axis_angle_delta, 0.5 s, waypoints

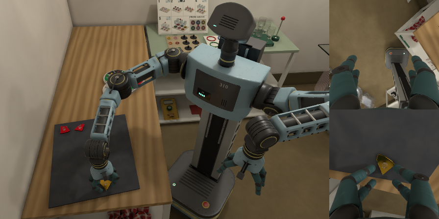R 599 -210 42, 3 6 -100, -88 47 0, 36, tips 19 -26 131, 19 26 131, -19 26 131, -19 -26 131. L 405 246 285, 0 0 -100, 0 -100 0, 112, tips 19 66 131, 19 -66 131, -19 -66 131, -19 66 131. Base. Camera 912 262 995, -60 -38 -70, -57 82 4

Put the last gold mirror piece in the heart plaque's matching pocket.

right position: 0.0 0.2 -1.5; gripper: 0.0; thumb: 0.0 2.0 -0.3; index: 0.0 -2.4 -0.5; middle: 0.0 -2.3 -0.5; ring: 0.0 2.4 -0.5
left position: 0.0 0.0 0.0
base: 0.0 0.0 0.0
